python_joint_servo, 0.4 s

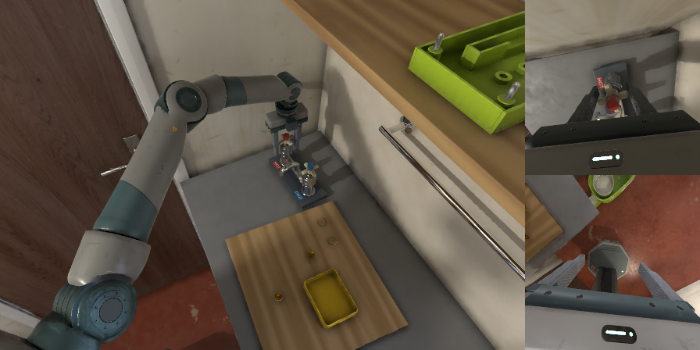R joints 109 14 -72 123 -62 98 -66, 362 2 328, 0 0 -100, 0 -100 0, 128. L joints 34 107 -74 57 126 -68 78, 188 939 96, 0 0 -100, 72 69 0, 66. Torso joints 683. Camera 431 201 956, -26 55 -79, 93 36 -5
right.servo_j([1.902, 0.251, -1.255, 2.149, -1.080, 1.708, -1.157])
right.gripper.move(0.128)
left.servo_j([0.588, 1.872, -1.285, 0.988, 2.193, -1.184, 1.370])
left.gripper.move(0.066)
torso.move(0.683)

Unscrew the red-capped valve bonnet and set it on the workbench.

left.servo_j([0.727, 1.858, -1.324, 0.984, 2.091, -1.233, 0.381])
